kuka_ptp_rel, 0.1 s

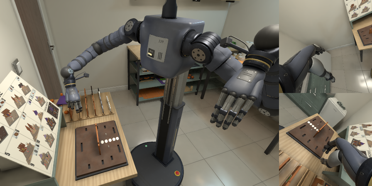R joints 32 58 -50 94 92 -57 -57, 474 -267 138, 0 -1 -100, 28 96 -1, 22, tips 15 28 124, 23 65 125, 6 65 125, -10 41 66, -22 39 59. L joints -22 56 73 139 86 -109 18, 288 426 448, 0 0 -100, -100 0 0, 96, tips 15 12 123, 21 -106 124, 4 -106 125, -13 -107 122, -28 -104 102. Torso joints 898. Base. Camera 720 514 731, -58 -61 -54, -73 68 3

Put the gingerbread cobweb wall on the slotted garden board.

R: PTP_REL {A1 1.82, A2 -1.01, A3 -0.04, A4 -4.51, A5 2.39, A6 -6.33, A7 -9.32}
L: PTP_REL {A1 0.00, A2 -0.04, A3 0.04, A4 -0.01, A5 0.01, A6 -0.02, A7 -0.05}
